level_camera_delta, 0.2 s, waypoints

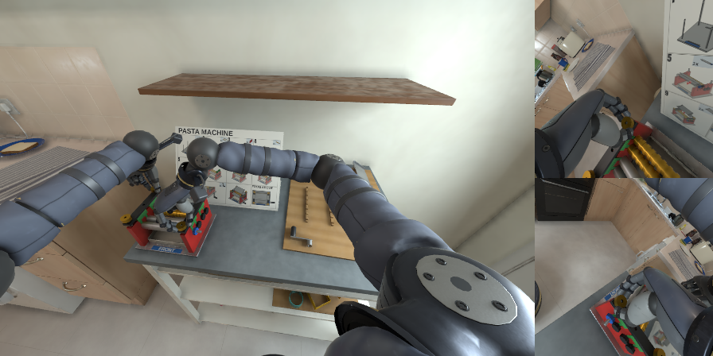R -236 405 302, 0 100 0, -96 0 -29, 19, tips 15 28 124, 24 62 125, 7 63 125, -10 41 57, -22 41 51. L -383 406 454, -1 100 -1, 84 0 -54, 18, tips 14 -30 124, 24 -63 125, 6 -62 125, -10 -41 57, -22 -41 51. Base. Head -33 39. Camera 546, 0 63 78, 100 0 0

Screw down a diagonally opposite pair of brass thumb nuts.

R500500499500547500485t501509498i499496499m500497499r500501499l500500500 L500500500500548499485t502488497i499506498m500504498r500499499l500500499 B500500500 E501500
